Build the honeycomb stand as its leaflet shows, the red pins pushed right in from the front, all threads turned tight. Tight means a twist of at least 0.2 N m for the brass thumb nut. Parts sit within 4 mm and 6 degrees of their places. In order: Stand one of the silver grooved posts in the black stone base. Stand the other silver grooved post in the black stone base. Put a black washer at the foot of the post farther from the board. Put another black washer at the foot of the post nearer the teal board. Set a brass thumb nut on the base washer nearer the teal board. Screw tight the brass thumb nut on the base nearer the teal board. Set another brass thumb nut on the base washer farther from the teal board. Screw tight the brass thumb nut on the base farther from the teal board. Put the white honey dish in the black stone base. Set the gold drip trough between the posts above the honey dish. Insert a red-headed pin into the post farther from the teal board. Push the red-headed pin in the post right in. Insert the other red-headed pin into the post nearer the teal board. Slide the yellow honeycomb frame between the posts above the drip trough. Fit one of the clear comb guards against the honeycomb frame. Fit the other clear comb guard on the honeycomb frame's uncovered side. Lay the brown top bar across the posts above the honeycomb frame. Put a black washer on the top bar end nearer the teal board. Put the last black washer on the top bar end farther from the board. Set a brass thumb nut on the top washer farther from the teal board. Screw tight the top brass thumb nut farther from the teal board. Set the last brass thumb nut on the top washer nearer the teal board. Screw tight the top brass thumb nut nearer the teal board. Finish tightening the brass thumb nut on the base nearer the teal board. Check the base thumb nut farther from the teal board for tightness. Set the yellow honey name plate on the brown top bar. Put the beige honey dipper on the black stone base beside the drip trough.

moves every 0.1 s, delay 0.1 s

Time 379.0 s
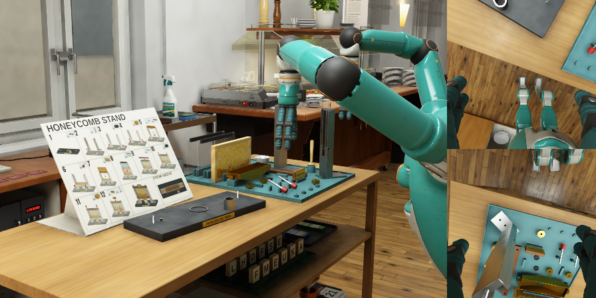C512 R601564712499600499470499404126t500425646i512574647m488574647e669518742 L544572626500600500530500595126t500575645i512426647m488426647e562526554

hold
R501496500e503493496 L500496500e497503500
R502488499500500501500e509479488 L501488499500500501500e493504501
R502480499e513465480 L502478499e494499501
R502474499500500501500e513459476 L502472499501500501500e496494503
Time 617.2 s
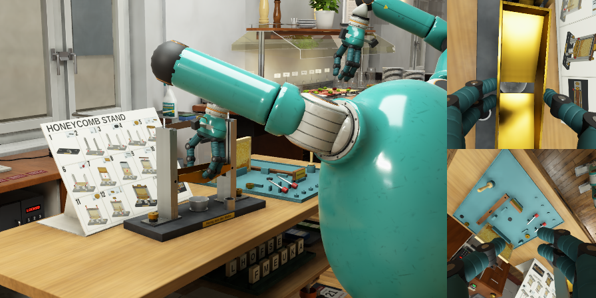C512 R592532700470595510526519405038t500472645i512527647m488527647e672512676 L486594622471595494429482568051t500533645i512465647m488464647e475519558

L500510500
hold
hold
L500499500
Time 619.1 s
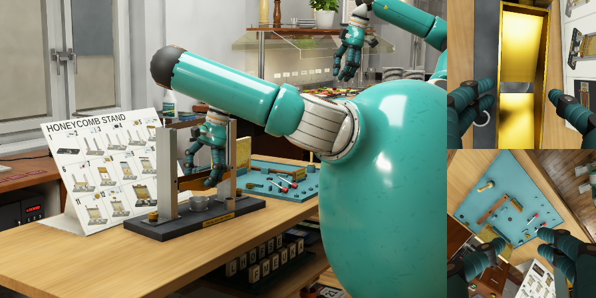C512 R592532700470595510526518405038t500472645i512527647m488527647e672512676 L486595622471595494429482568066t500542645i512459647m488459647e474520558

L516475499502494499500t500488500i500512500m500512500
L532481497503488498500t500488500i500512500m500512500e508485505
L545488496504485497500t500488500i500512500m500512500
L551494495505483497500t500489500i500512500m500512500
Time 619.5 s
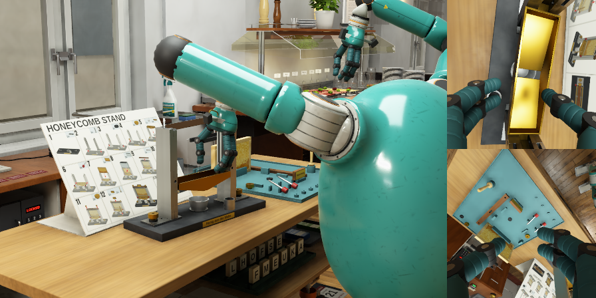C512 R592532700470595510526519405038t500472645i512527647m488527647e672512676 L495586622473596494421481558046t500532645i512469647m488468647e476516559

L553498495505481497500t500495499i500504499m500504499
L553498497505481496500t500498500i500503500m500503500
L552500502505480496500t500497499i500503499m500503499
L549502510505478496500t500489497i500509498m500509498e520493530
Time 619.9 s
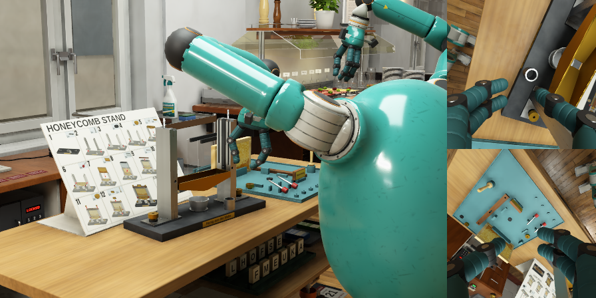C512 R592532700470595510526518405038t500472645i512527647m488527647e672512676 L522585621480598496406482528031t500525645i512476646m488476646e483511570

L541508525504478495500t500499500i500501500m500501500e522497534
L531512538504478495500t500493498i500506499m500506499e522506537
L522515545503479495500t500504502i500498501m500498501
L516515549503480496500m500499501
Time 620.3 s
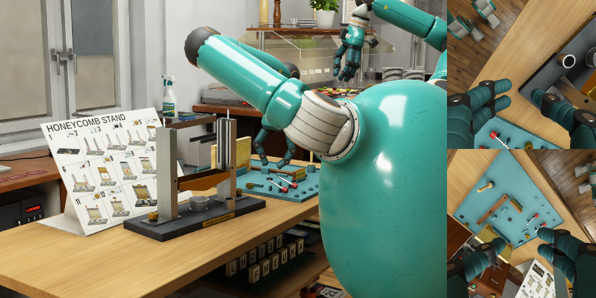C512 R592532700470595510526518405038t500472645i512527647m488527647e672512676 L536589633487599496401487498021t500519644i512481646m488481646e491511582

L514516549503481496500t500504502
L514516549503481496500
L514517549503481496500
L514516550503482496500
